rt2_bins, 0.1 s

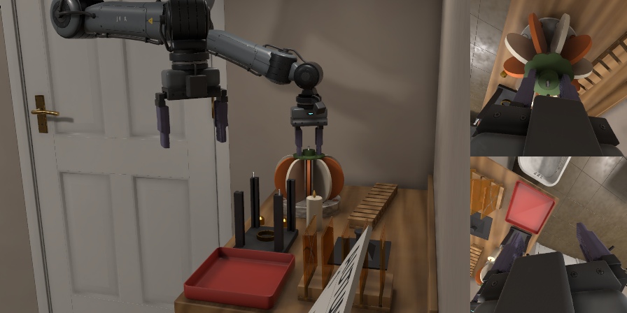R 160 -350 1119, 0 0 -100, -78 -62 0, 94. L 258 230 971, 0 0 -100, 94 33 0, 44. Base. Camera 542 -1247 1310, -31 92 -23, 95 31 -3

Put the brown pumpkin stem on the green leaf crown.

0 128 128 128 128 128 128 0 128 128 128 128 128 128 136 128 128 128
